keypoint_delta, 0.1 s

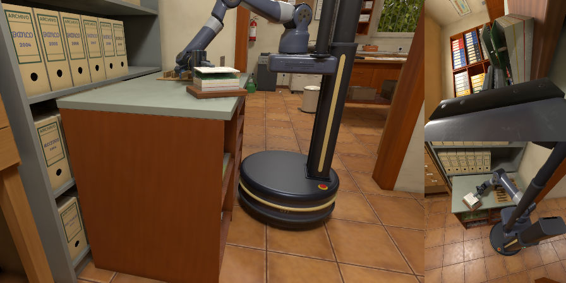R -3 92 999, 54 5 -84, -2 100 5, 3. Base. Camera 968, 1 38 93, 100 -1 0

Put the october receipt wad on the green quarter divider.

R500504500500505500501496499 B500500500
